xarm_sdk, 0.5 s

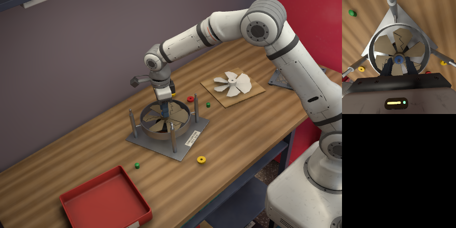R 600 217 105, 0 0 -100, 89 -45 0, 36. Camera -188 773 941, 60 -44 -66, -66 -75 -9
arm.set_servo_cartesian([600.0, 217.4, 104.8, -179.7, -0.1, 63.1])
arm.set_gripper_position(276)

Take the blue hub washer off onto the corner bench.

arm.set_servo_cartesian([600.4, 217.6, 98.6, -179.8, -0.2, 63.1])
arm.set_gripper_position(130)
